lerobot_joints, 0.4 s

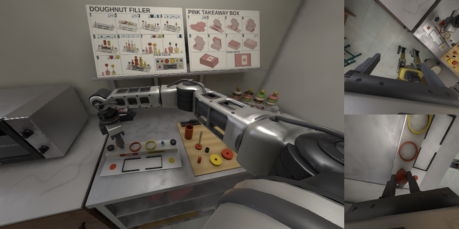R joints 83 19 -89 73 -95 87 -35, 519 -76 93, 0 0 -100, -100 1 0, 29. L joints 160 39 -120 94 -38 107 -131, 330 200 468, 0 0 -100, 0 -100 0, 110. Torso joints 438. Base. Head -38 36. Camera 109 -53 487, 64 -49 -59, -61 -79 0
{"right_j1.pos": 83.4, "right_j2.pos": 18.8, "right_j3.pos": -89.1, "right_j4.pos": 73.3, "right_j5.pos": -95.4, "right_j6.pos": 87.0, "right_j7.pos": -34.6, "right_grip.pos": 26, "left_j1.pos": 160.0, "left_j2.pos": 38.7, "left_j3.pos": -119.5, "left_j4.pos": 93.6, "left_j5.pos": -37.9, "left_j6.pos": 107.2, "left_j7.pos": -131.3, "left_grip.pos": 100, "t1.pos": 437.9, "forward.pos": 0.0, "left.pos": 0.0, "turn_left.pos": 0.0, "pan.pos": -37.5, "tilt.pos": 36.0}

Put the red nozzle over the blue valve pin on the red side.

{"right_j1.pos": 83.2, "right_j2.pos": 19.0, "right_j3.pos": -89.2, "right_j4.pos": 73.8, "right_j5.pos": -95.5, "right_j6.pos": 86.8, "right_j7.pos": -34.2, "right_grip.pos": 0, "left_j1.pos": 160.0, "left_j2.pos": 38.7, "left_j3.pos": -119.5, "left_j4.pos": 93.6, "left_j5.pos": -37.9, "left_j6.pos": 107.2, "left_j7.pos": -131.3, "left_grip.pos": 100, "t1.pos": 437.9, "forward.pos": 0.0, "left.pos": 0.0, "turn_left.pos": 0.0, "pan.pos": -37.5, "tilt.pos": 36.0}
